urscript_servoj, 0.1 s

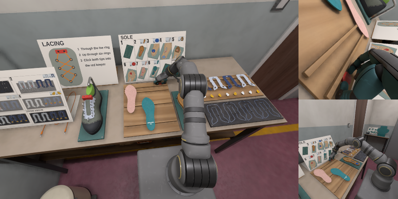R joints 8 58 -5 61 -132 -67 53, 605 8 7, 21 0 -98, 0 100 0, 9, tips 14 23 90, 15 54 91, 5 36 59. Torso joints 503. Base. Camera 13 150 646, 59 -7 -80, -12 -99 0
servoj([0.1440, 1.0191, -0.0820, 1.0565, -2.3124, -1.1618, 0.9274])
rq_move(226)
set_thumb([0.014, 0.023, 0.090])
set_index([0.015, 0.054, 0.091])
set_middle([0.005, 0.036, 0.059])
set_torso([0.503])
set_base([0.000, 0.000, 0.0000])

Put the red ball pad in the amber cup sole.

servoj([0.1539, 0.9367, -0.0922, 1.1312, -2.3157, -1.1813, 0.9171])
rq_move(237)
set_thumb([0.015, 0.026, 0.089])
set_index([0.016, 0.052, 0.090])
set_middle([0.005, 0.036, 0.057])
set_base([0.000, 0.000, 0.0002])
